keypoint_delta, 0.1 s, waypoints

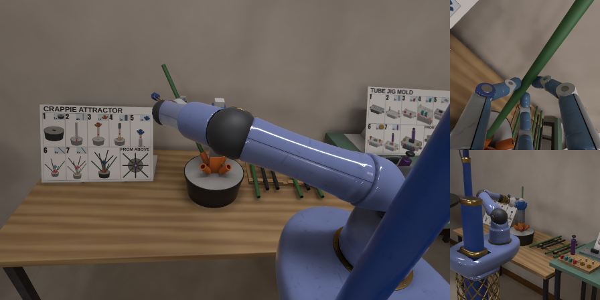R -119 414 905, 10 39 92, 87 -47 11, 21, tips 0 -15 147, 17 11 147, -17 10 147. Base. Camera 704, 5 53 84, 100 -8 0

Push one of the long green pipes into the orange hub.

R510521491514494500489507497t500516492i494489495m507488495 B500499500
